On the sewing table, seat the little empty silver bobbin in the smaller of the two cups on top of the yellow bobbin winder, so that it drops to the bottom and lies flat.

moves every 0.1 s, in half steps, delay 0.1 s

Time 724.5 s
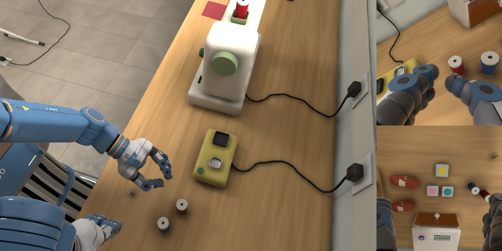C557 R460623261500600500531500595114t500428616i515570617m485570617e391534268 L486661318579551466446532422007t500518615i515491619m485484617e404572307

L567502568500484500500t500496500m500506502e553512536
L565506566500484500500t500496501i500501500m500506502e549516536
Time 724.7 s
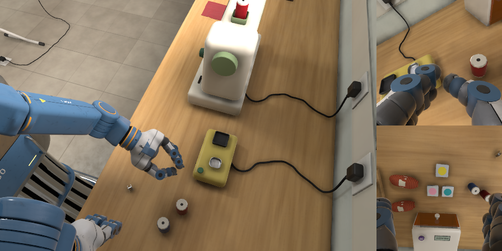C557 R459624261500600500531500595114t500428616i515570617m485570617e391534268 L493661325581551471451532419003t500516615i515493619m485487618e410572311

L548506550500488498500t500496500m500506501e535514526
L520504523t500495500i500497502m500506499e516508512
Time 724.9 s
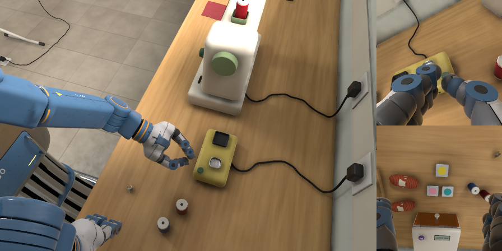C557 R460623261500600500531500595114t500428616i515570617m485570617e391534268 L499662331582551474454532417001t500514616i515494619m485488620e415574315

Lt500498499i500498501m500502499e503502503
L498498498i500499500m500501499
